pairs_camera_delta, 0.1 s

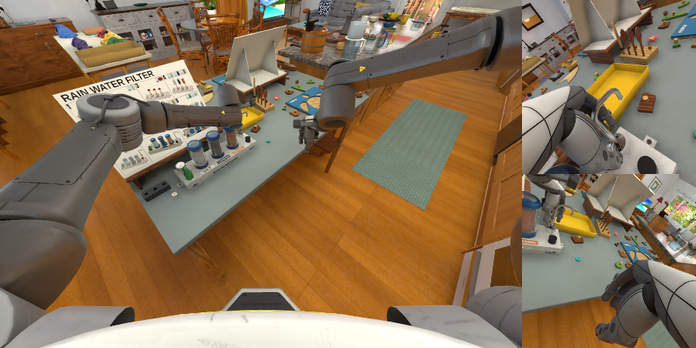R 161 -104 634, 0 64 77, 0 -77 64, 34, tips 14 26 134, 26 76 135, 7 75 135, -11 43 71. L -104 -221 840, 13 62 77, 28 73 -63, 39, tips 14 -23 134, 26 -78 135, 7 -78 135, -11 -43 71. Base. Head 0 50. Camera 595, 0 -64 -77

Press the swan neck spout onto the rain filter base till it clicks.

R: position x=+0 y=+0 z=+1 rotation rx=-0.1 ry=+0.0 rz=+0.0 thumb thumb_x=+0 thumb_y=-1 thumb_z=+0 ring ring_x=+0 ring_y=+0 ring_z=-1 | L: position x=+0 y=+0 z=+0 grip=+1 thumb thumb_x=+0 thumb_y=+1 thumb_z=+0 index index_x=+0 index_y=+1 index_z=+0 middle middle_x=+0 middle_y=+0 middle_z=+0 ring ring_x=+0 ring_y=+0 ring_z=+0 | base forward=+0 left=+0 turn_left=+0.0
